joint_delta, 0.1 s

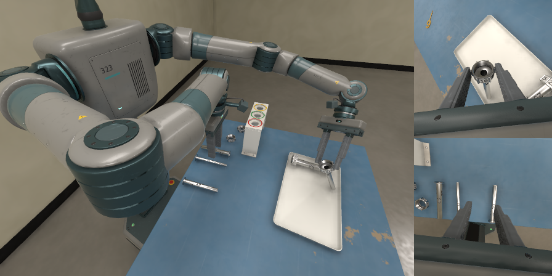R joints 95 9 -97 117 -88 82 -82, 434 54 208, -1 0 -100, 15 -99 0, 47. L joints 79 33 -89 45 -52 72 -117, 792 244 153, 5 -65 -76, -86 35 -36, 51. Torso joints 814. Base. Camera 681 -342 690, -42 60 -68, 84 54 -4

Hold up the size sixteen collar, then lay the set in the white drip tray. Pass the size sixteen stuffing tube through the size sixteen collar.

R501500501500501500500500 L532495443546460501456490 B500500500
